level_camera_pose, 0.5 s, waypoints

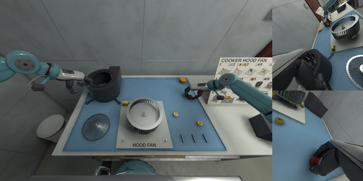R 382 509 391, 0 100 0, -78 0 62, 26, tips 15 24 125, 24 66 125, 6 65 125. L -274 356 317, -1 100 0, -78 -1 -63, 21, tips 17 -22 106, 17 -72 108, 6 -43 74. Base. Head 0 49. Camera 1332, 0 75 66, 100 0 0
R595627348500600500422500562026t500500500i500500500m500500500 L432589329499600500422499437021t500500500i500500500m500500500 B500500500 E500500

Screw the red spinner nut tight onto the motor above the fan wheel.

R595627348500600500422500562009t501513497i499494498m500492497 Lt500500501 E499501
